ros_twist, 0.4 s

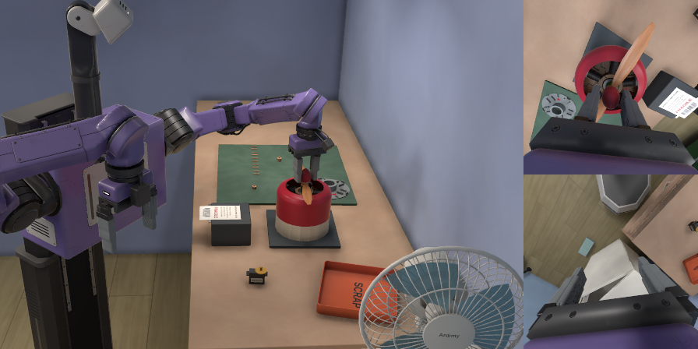R 375 -199 1137, 0 0 -100, 0 100 0, 94. L 356 482 979, 0 0 -100, -56 -83 0, 38. Base. Camera 1163 -920 1803, -50 74 -45, 82 58 3

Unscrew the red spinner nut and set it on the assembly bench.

right_twist: {linear: {x: 0.000, y: 0.000, z: 0.000}, angular: {x: 0.00, y: 0.00, z: 0.00}}
right_gripper: {position: 0.094}
left_twist: {linear: {x: 0.000, y: 0.000, z: -0.001}, angular: {x: 0.00, y: 0.00, z: -0.01}}
left_gripper: {position: 0.023}
cmd_vel: {linear: {x: 0.000, y: 0.000}, angular: {z: 0.000}}
